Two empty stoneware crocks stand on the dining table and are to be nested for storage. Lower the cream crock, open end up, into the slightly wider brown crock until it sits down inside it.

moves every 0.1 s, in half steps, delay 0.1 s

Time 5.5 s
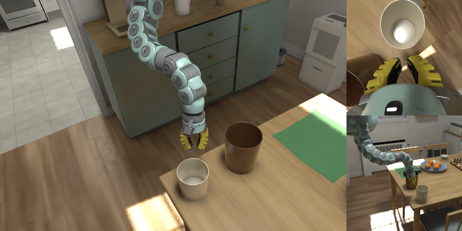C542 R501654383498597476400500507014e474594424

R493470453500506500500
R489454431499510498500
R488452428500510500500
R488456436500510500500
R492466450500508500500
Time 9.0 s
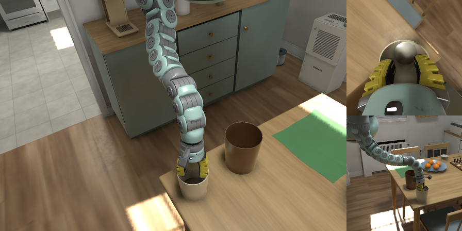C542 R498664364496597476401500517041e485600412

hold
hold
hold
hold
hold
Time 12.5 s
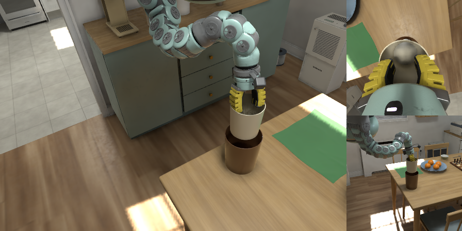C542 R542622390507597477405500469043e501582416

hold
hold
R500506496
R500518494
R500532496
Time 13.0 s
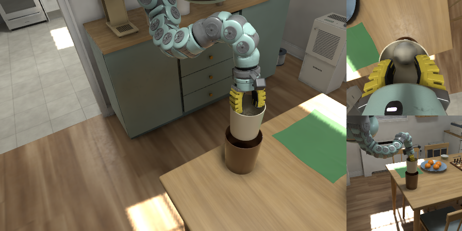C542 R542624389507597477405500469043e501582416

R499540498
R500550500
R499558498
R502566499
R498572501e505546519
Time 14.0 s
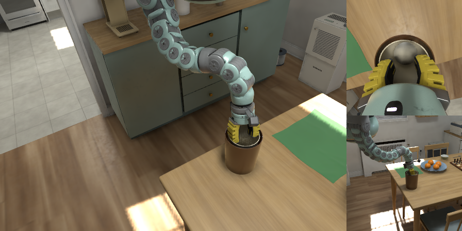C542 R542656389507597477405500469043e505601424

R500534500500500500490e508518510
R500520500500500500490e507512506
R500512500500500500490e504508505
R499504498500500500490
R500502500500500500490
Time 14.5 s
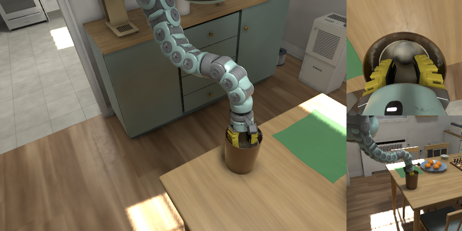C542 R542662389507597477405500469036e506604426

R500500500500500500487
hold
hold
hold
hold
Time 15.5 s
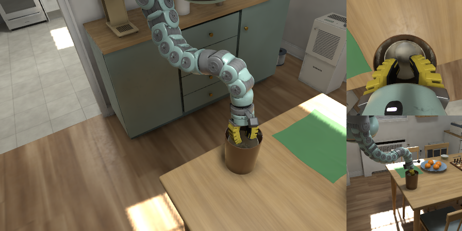C542 R541651389509597475405501469024e503602426

R489426511493500494540
R483436517492500495540
R478448526491500493540
R469464535493500492540
R466474539493500492540
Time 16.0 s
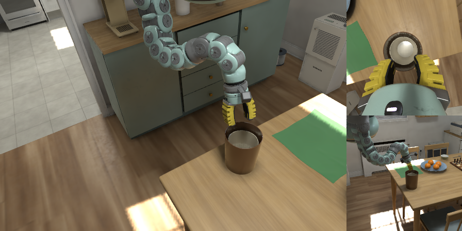C542 R536635395516593468405506469051e495601429

R466486534493500494536
R476492526493500494500
R487498516
hold
hold
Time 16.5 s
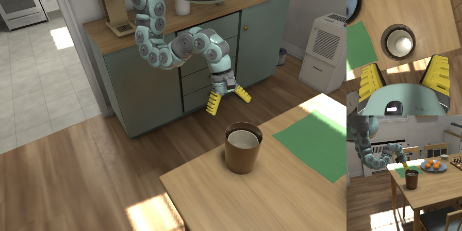C542 R531633401520591464405508468087e487603434

R500502500500500500500
hold
hold
hold
hold
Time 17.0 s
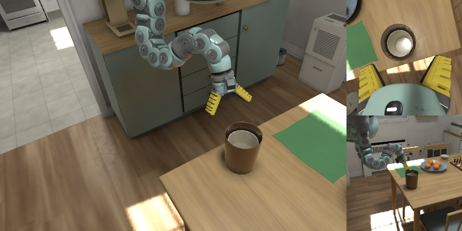C542 R531633401520591464405508468087e487603434

hold
hold
hold
hold
hold
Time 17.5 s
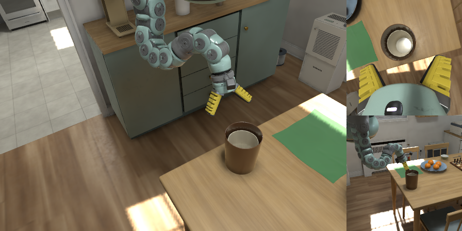C542 R531633401520591464405508468087e487603434

hold
hold
hold
hold
hold
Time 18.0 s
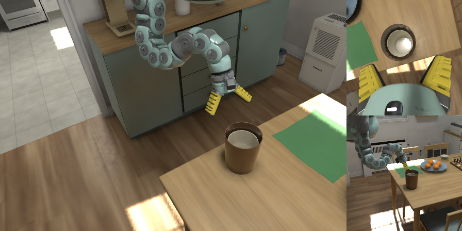C542 R531633401520591464405508468087e487603434

done
